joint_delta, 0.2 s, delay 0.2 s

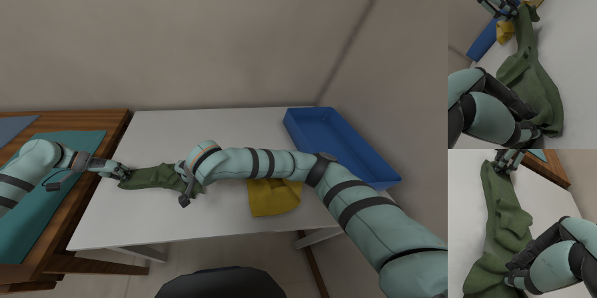R joints 73 26 -59 116 73 -101 82, 423 75 72, 0 -1 -100, 72 69 0, 0, tips 13 31 105, 19 40 105, 3 40 105. L joints 34 64 -20 87 141 -89 -50, 487 308 16, 2 -23 -97, -9 97 -23, 0, tips 12 -29 105, 18 -41 105, 2 -39 106. Torso joints 180. Base. Head -6 37. Camera 185 -7 494, 65 -8 -76, -10 -100 2

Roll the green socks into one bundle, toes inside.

R549453546335582626188500t502524490i497488494m501494497 L499498499498498500497500t503476490i498514493m503508496 B500500500
